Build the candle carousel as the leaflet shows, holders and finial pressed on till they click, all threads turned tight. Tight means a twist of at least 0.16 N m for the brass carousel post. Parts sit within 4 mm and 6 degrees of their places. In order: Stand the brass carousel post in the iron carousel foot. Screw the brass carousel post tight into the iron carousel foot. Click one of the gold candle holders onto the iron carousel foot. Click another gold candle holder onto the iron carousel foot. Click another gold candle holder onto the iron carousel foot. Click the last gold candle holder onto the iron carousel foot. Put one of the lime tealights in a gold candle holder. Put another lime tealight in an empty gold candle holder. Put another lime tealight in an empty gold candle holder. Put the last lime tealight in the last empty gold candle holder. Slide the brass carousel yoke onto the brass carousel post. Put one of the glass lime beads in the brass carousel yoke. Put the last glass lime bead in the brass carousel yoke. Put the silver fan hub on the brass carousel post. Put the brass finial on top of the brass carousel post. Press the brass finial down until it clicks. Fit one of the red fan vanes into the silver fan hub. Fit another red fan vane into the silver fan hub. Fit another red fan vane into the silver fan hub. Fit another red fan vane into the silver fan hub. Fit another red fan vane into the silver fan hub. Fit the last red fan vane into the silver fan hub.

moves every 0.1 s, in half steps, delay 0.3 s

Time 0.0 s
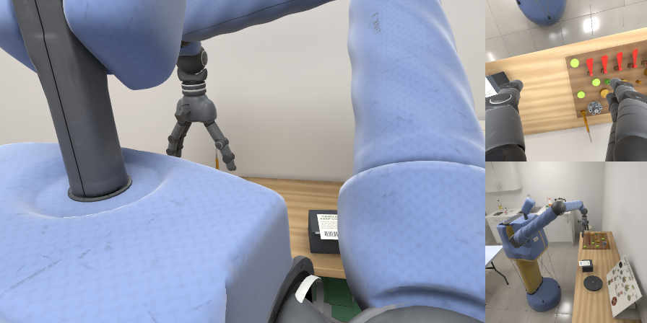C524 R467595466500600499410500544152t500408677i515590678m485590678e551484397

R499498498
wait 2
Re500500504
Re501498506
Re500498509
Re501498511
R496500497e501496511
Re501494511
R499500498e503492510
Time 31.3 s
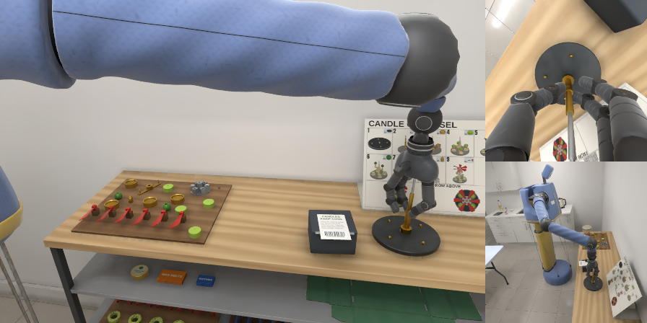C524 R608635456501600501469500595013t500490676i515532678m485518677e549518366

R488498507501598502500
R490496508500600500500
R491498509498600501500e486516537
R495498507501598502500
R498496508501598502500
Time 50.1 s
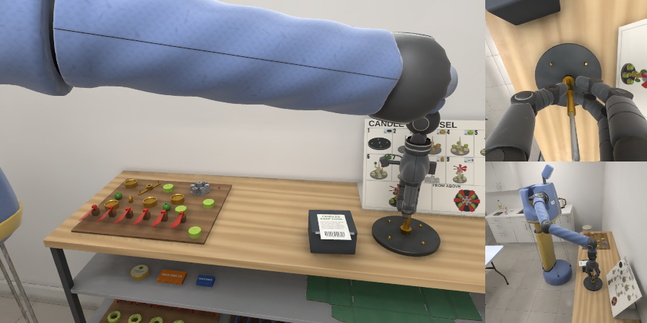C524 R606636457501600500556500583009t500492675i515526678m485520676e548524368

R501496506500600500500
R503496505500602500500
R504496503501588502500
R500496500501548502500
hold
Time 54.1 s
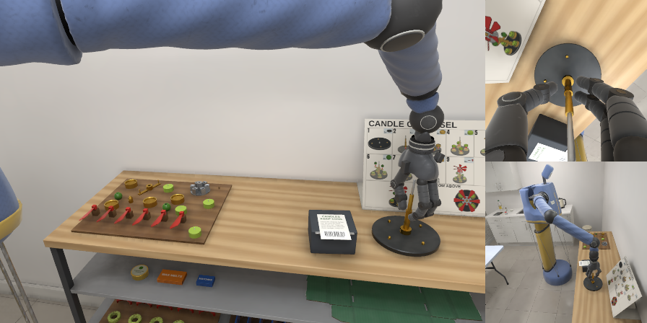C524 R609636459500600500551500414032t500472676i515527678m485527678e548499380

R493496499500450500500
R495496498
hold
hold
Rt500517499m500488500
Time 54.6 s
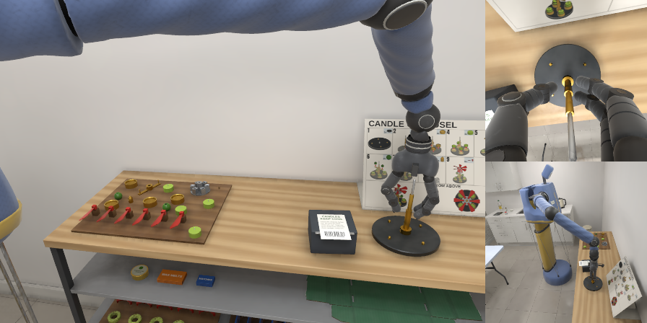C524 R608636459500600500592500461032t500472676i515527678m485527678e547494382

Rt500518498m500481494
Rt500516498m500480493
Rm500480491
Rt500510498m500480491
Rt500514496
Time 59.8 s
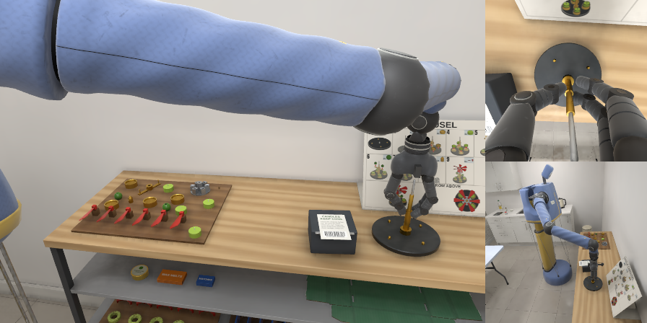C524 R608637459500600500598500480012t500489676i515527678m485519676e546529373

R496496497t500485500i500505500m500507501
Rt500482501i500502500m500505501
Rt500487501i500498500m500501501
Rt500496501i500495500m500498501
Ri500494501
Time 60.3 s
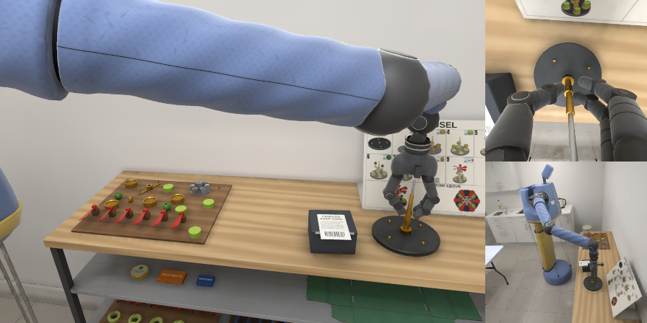C524 R608637459500600500598500480027t500480675i515532678m485526677e546529372

Rt500501500i500495500
R496496497502496499500t500501500i500497500
R495494496500462500500
R493494492500422500500
R495494491500404500500
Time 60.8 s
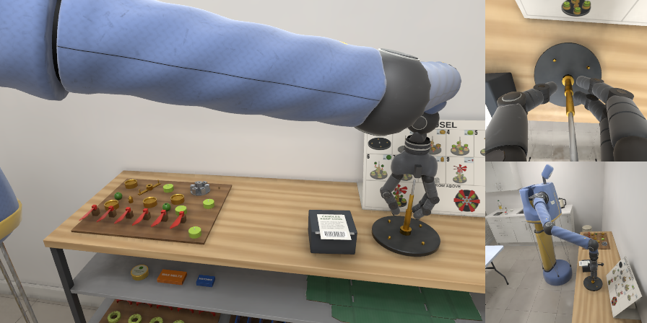C524 R608637459500600500598500481031t500472676i515527678m485525678e546529372

R498494488500400500500
R500494491500404500500e501482511
R502494495500404500500
R502494495499404498500
R501496497499404498500
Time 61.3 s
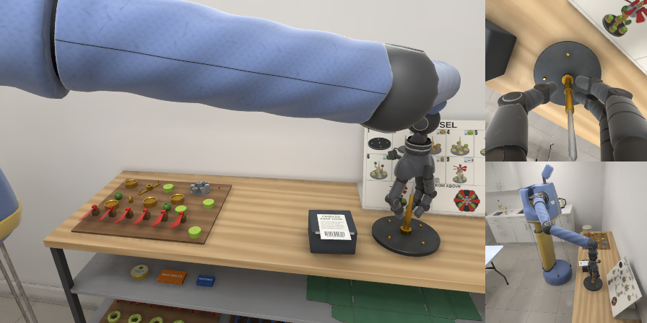C524 R607636457500600500584500554030t500473676i515526678m485525678e547525369

R498498497499404494500
R496498497498404485500
R497498495500404479500e512482459
R496498497504406477500
R497500495509404479500
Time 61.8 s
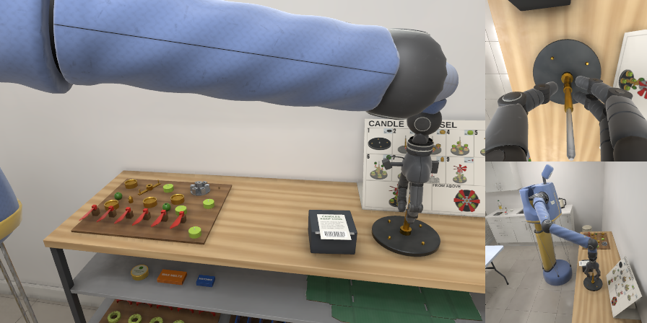C524 R609637456504600500507499600030t500473676i515526678m485525678e549521365

R497500495514402481500
R500500496518404483500
R500500496520408487500e504492434
R502502495520408491500
R503500496523410496500
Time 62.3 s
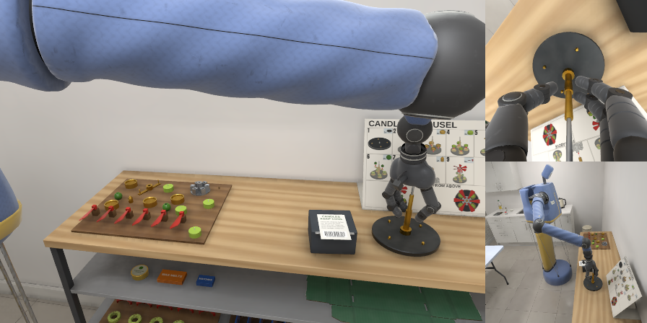C524 R609638456516597518425500566030t500473676i515526678m485525678e552516345

R505502497522412499500
R504500500522416502500
R503500501521420504500
R503500501517432506500e493510602
R501498502513448507500
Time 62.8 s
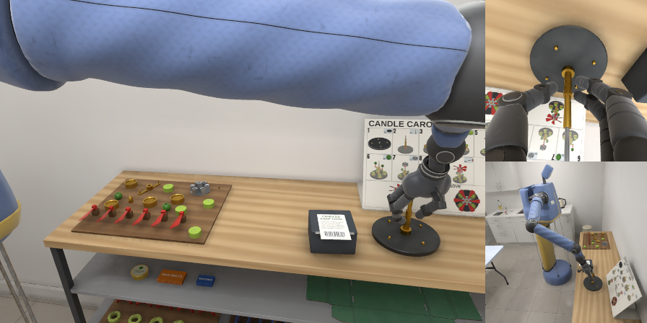C524 R609639456494591542401500486030t500473676i515526678m485525678e553515340

R501494502508456507500
R499496498507458505500
R497494504506464503500
R497494502504480503500
R496494500
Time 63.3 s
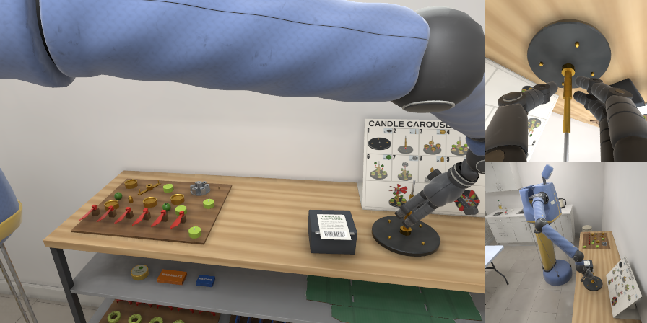C524 R610640456464583542423500436030t500473676i515526678m485525678e550517366

hold
hold
hold
hold
R492500498
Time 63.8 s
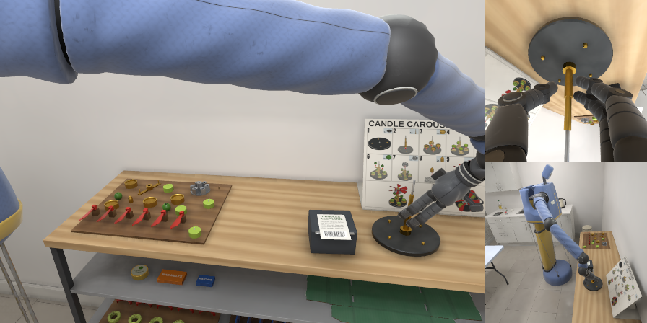C524 R610639457458582539432500426030t500473676i515526678m485525678e547518375

hold
hold
hold
R491494496t500505500i500495500m500496500
R491492496
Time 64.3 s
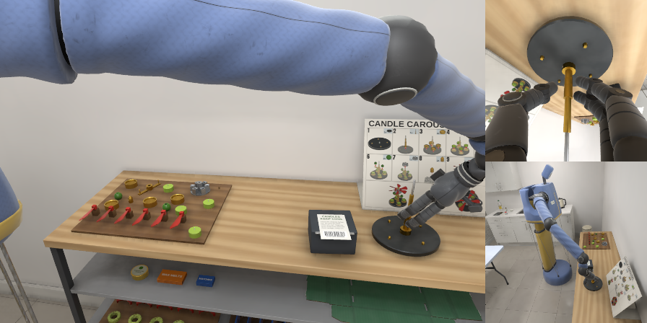C524 R610640457458582539432500426030t500473676i515526678m485525678e547519375

Rt500505500i500495500m500495500
Rt500505500i500495500m500495500
Rt500505500i500495500m500496500
Rt500505500i500495500m500495500
Rt500505500i500495500m500495500
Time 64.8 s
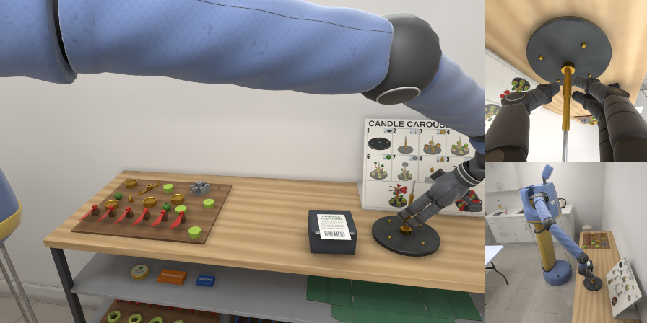C524 R610639456458582539432500427020t500478676i515521678m485521678e548518374

R494496497500502500500t500505500i500495500m500495500
R493498495500516500500t500499500i500495500m500495500
R490500494500532500500t500501500i500499500m500499500
R490500490500542500500t500513494i500491496m500492496
R492498490500548500500t500525488i500484492m500484492
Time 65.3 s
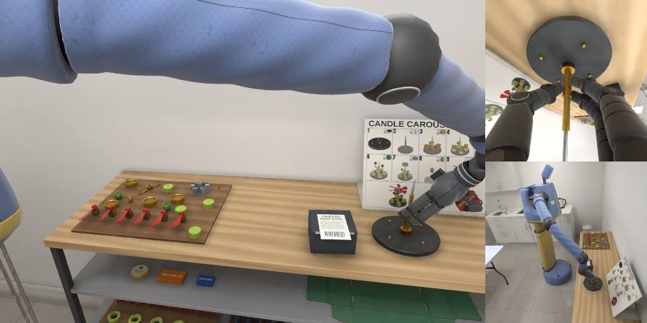C524 R610639457458582540431500428008t500484677i515515679m485514678e549518370

R492496493500554500500t500533482i500479490m500479490
R492496493502564499500
R490496494502572499500i500479490
R489494492503576501500t500530483
R488494495504578500500e493500433
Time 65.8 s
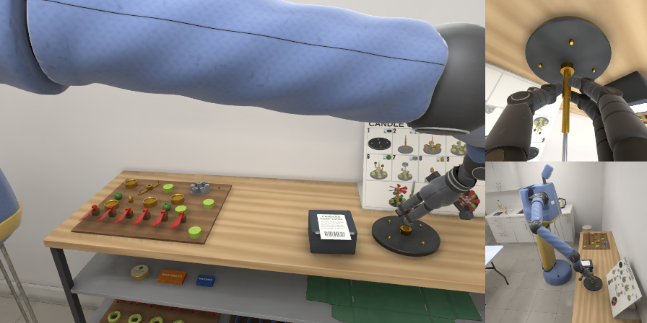C524 R609640456480583553406500465004t500485676i515512677m485511677e552521335

R486494496503578498500i500478489
R486494496502576499500
R487494498502576499500
R487494498502576499500
R487494498502578499500
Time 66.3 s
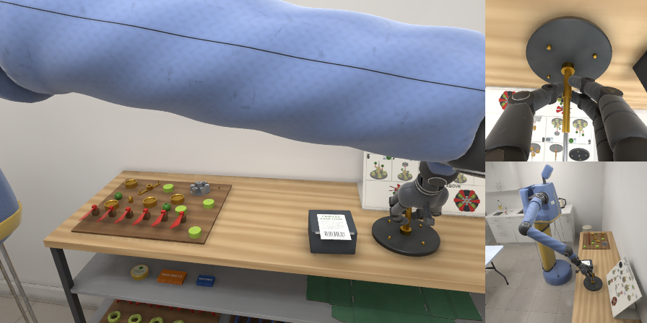C524 R608640456520582553406500535004t500486676i515513678m485512677e550521319

R488494500500578500500e500532566
R489494501499580498500e499536590
R490494503499578498500m500477489
R493496504499580498500
R496496505496578497500t500527484m500474487
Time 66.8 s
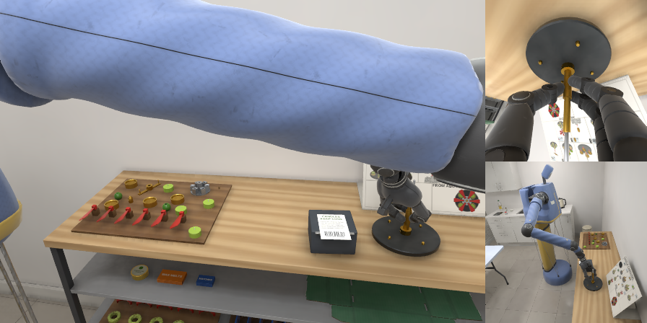C524 R607640456549582528452499588004t500487676i515513678m485514678e550528331

R496496505496562497500
R498494501496546497500
R500494496496526497500
R502494495497512499500t500526486i500480491m500471487
hold
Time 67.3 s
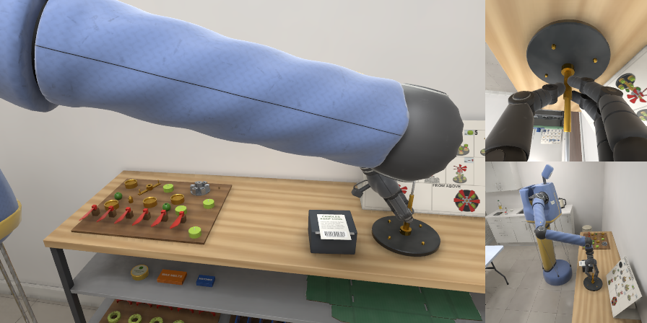C524 R606640457556582493514499599004t500488675i515512677m485516678e546539358

hold
Rt500520490i500485494m500478491
Rt500507497i500495498m500492497
Rt500499500i500501500m500501500
Rt500498500i500503500m500502500
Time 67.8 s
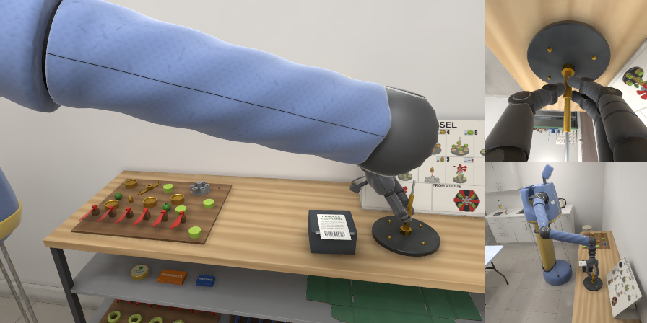C524 R606640457555583489521499598003t500488675i515511677m485517678e545540361

Rt500497500i500504500m500502500
R500498496499500498500t500496500i500504500m500503500
Rt500487500i500513500m500510499
Rt500479501i500524500m500517499
Rt500481501i500524500m500515499
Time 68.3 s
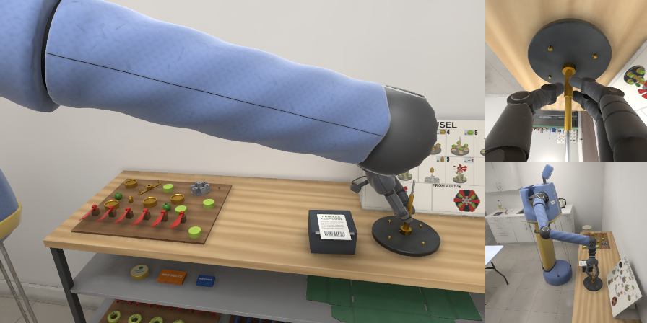C524 R606639456556582488522500598010t500485676i515515678m485520679e545540361

Ri500512500
Rt500495500
Ri500498500
R497492499
R497480499t500499500
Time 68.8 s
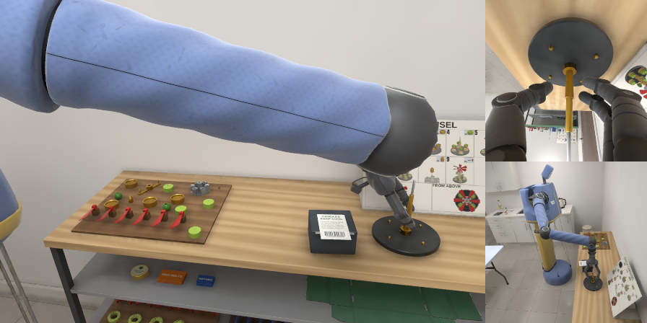C524 R606640456556582488522500598053t500463677i515539678m485537678e545540361

R496462500
R486436503e509466509
R473420508499500503500e516436516
R446442518499498507500e516426528
R423474527500498509500e509434541
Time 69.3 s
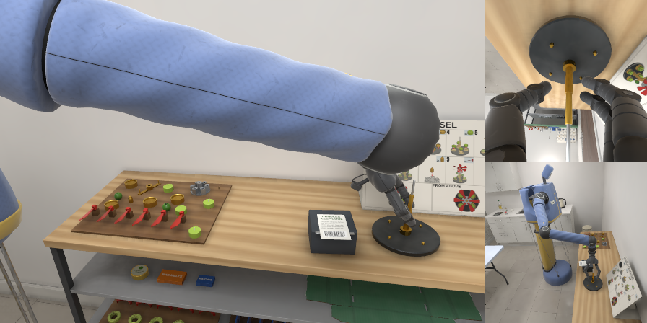C524 R606634456556582488521500598054t500461677i515538678m485538678e546536361

R409490530499498510500e503440551
R396496535498498513500e498444558
R385498541498496513500e494450563
R383498540501496513500e490450565
R381500541501496513500e488440569
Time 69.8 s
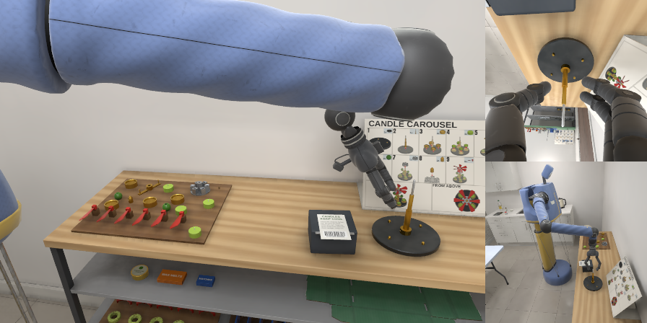C524 R588625462551585489519501598054t500461677i515537678m485538678e549517371

R383500540499496514500e482430579
R381498541499496514500e476422584
R379498542500496516500e469418588
R383498540500496516500e469448577
R383498540501496513500e472484561
